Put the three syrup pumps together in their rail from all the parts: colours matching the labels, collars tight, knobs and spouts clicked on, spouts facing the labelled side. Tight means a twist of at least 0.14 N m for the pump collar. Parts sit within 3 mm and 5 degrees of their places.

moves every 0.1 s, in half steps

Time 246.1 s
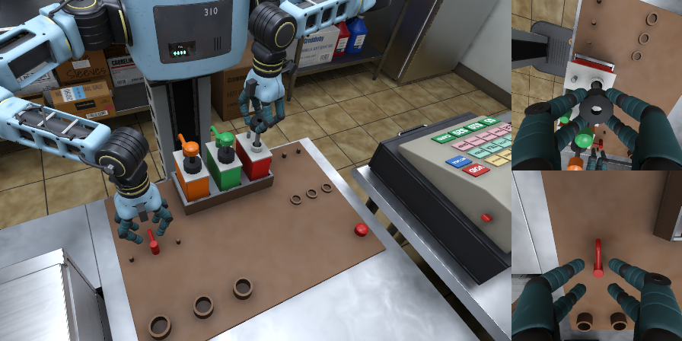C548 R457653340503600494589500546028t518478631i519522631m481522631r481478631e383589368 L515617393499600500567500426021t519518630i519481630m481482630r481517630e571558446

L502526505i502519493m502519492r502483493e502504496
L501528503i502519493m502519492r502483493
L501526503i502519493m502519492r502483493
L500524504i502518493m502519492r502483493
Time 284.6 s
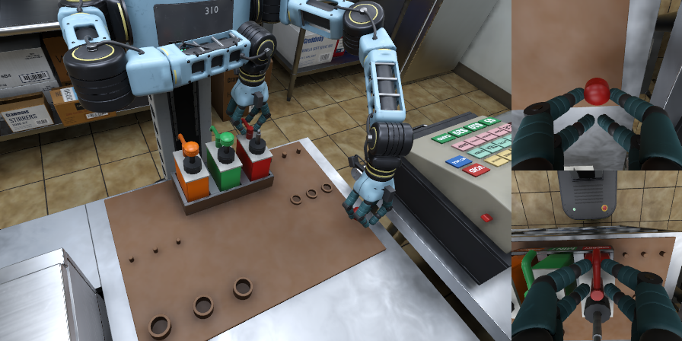C548 R508632408499600501590501543010t518487630i519513630m481518631r481483631e444577367 L582652355508598482592500540027t519521631i519479631m481490628r481509628e573576440

Rt500493501i500507501m500504500r500496500 L400432545504542502500t500492498i500513496m500501500r500499500
Rm500501500 L396436548504544502500
R496486500 L395438549504544502500t500493498i500512496m500501500r500500499
R494466499i500501500 L395440549504544502500t500494498i500510496m500498500r500502500
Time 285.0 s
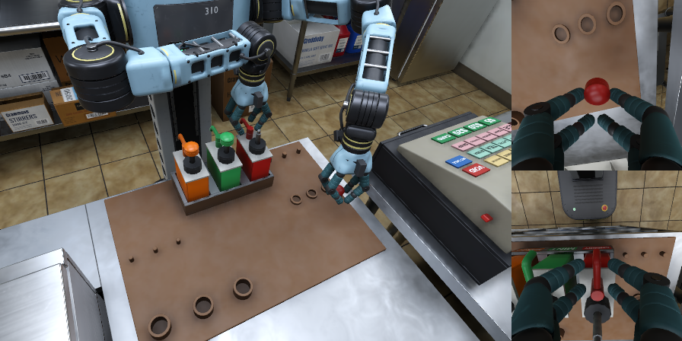C548 R508632408499600501590501543027t518478631i519521631m481523631r481478631e444577367 L563640363503598481599499513027t519522631i519479631m481490628r481509628e576567446

R484440492t500498500i500503500m500502500r500498500 L395440549504544502500t500495499i500509497m500497501r500503501
R470418480 L394440548503544504500
R447410463t500496500i500504500m500504500r500496500 L394442548501544503500t500492498i500513496m500502499r500498499
R424418447i500503500e414468478 L394442548501544503500t500490497i500515495m500504498r500495498
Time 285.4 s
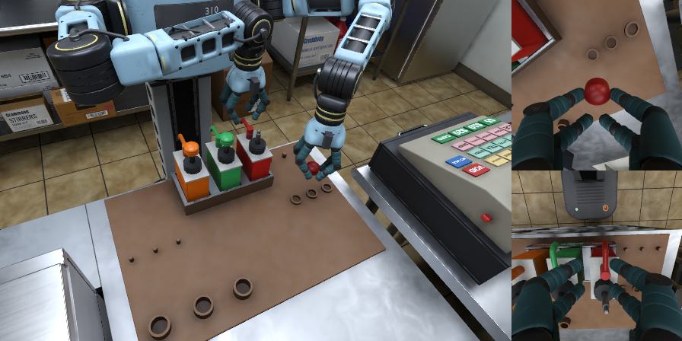C548 R504620405499600501590500543033t518475631i519524631m481525631r481476631e439572365 L546630371498598482599500488027t519522631i519479631m481488629r481511629e577562450

R405434435t500496500i500505500m500504500r500496500 L394442548499544502500t500491497r500496498
R394452427t500497500m500503500r500497500 L392442548499544502500i500514496
R389468422t500496500i500505500m500505500r500495500 L395444547499544502500t500492498
R388480421499500502500t500497500 L396446548499544502500e481472493
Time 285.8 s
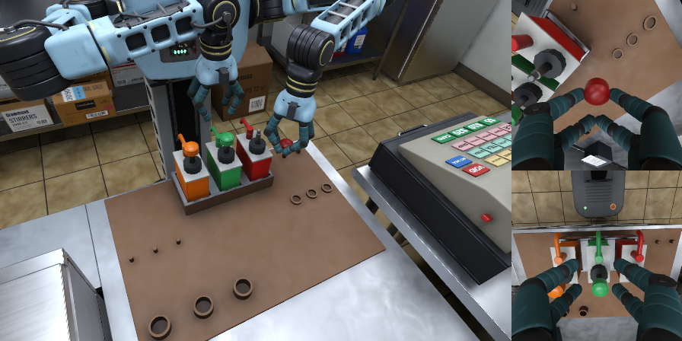C548 R488610393500600501590499544042t518471631i519529631m481529631r481471631e419570361 L528620379493598482593500463027t519521631i519479631m481491627r481507627e575557452

R388488421t500495500i500505500m500505500r500495500 L407456544499538502500e481474493
R386492420i500503500 L425468536499528502500
R386494420t500495500i500505500m500505500r500495500 L449482525501516503500m500500501r500501501
R386494420t500497500e380520537 L473490513i500513496m500499501
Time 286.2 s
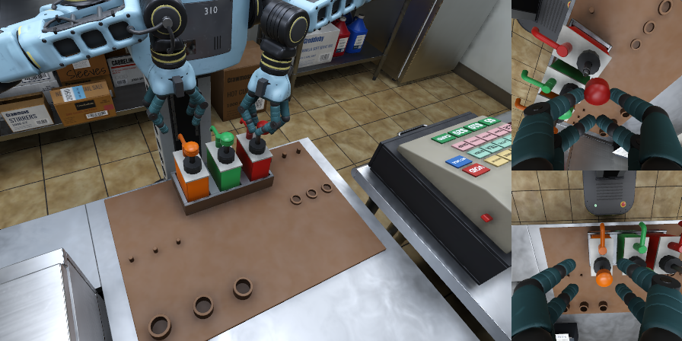C548 R471608381501600501590499544050t518467631i519533631m481533631r481467631e396574364 L515614385489598482585500448027t519522631i519479631m481491627r481507627e572553451

R388496421496502503500t500496500i500505500m500505500r500495500e386514547 Lt500492498
R390498425m500503500 Lt500493498i500512496m500499500r500501500
R402502433 Li500511497m500498501r500502501
R421506448499500502500r500499500 Lt500494499m500497501
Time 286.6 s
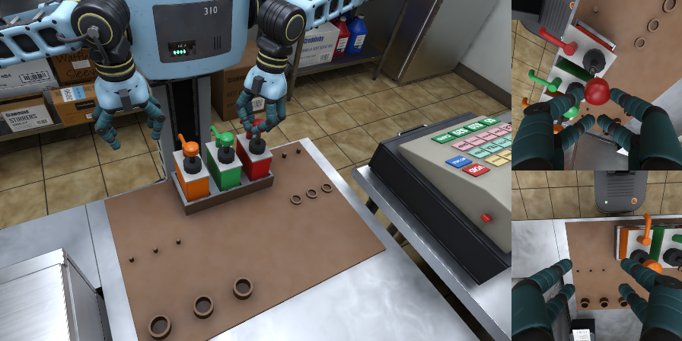C548 R450608365501600500590499543059t518462631i519538631m481537631r481462631e377577372 L513613386488598483584501446027t519522631i519479631m481490628r481509628e572553450

R448506466 Lm500498501
R473504483 L501500503
Li500510497r500501500
Lt500494498i500509497m500498500r500502500
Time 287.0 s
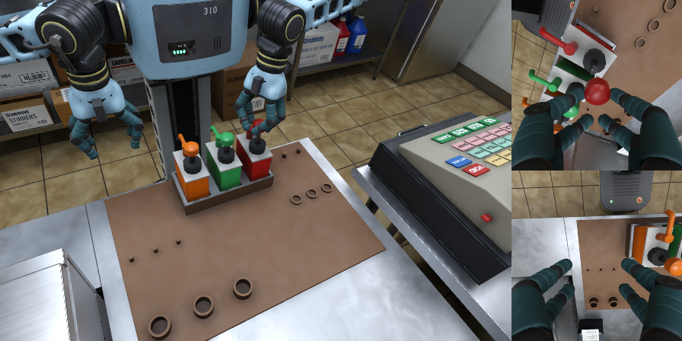C548 R443609361500600501590499543059t518462631i519538631m481537631r481462631e372578376 L513613386488598483584501446027t519522631i519479631m481488629r481510628e572553450

Lt500495499i500508498m500497501r500503501
Lr500503501
Lt500494498i500510497m500501500r500499500
Lt500493498i500511496
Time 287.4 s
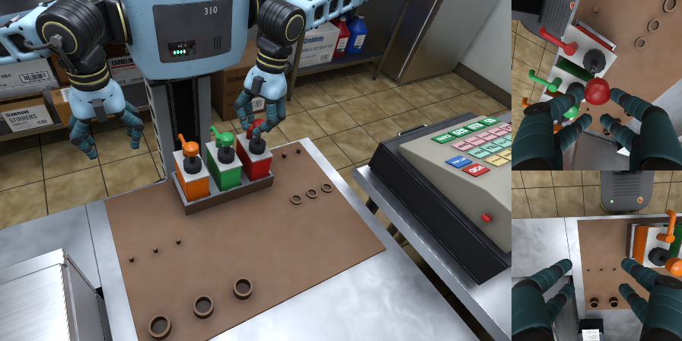C548 R443609361500600500590500543059t518462631i519538631m481537631r481462631e372578376 L513613386488598483584501446027t519522631i519479631m481487629r481512629e572553450

L503500504m500502499
R503498504
Li500511497
hold
